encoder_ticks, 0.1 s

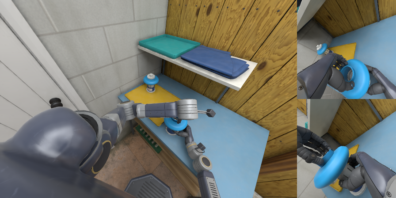R joints -79 -5 54 83 108 -23 -20, 465 72 72, 10 99 -9, 99 -10 1, 53, tips 15 12 124, 21 80 125, 3 81 125, -12 85 122, -28 80 109. L joints 19 57 -71 108 19 -115 81, 469 72 166, 1 0 -100, -92 -38 -1, 60, tips 16 -11 124, 21 -85 125, 4 -86 126, -13 -86 122, -28 -88 110. Torso joints 606. Base. Camera 101 42 648, 59 37 -72, 53 -85 0
1148,1988,2667,2994,3274,1781,1821,53,15,12,124,21,80,125,3,81,125,-12,85,122,-28,80,109,2259,2692,1243,3271,2267,741,2966,60,16,-11,124,21,-85,125,4,-86,126,-13,-86,122,-28,-88,110,606,0,0,2048

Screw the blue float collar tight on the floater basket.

1147,1987,2667,2995,3274,1782,1828,38,18,50,114,21,61,122,4,69,123,-12,79,121,-27,77,109,2261,2784,1168,3246,2373,736,3119,62,15,-9,124,21,-85,125,4,-86,126,-13,-86,122,-28,-88,110,605,0,0,2048
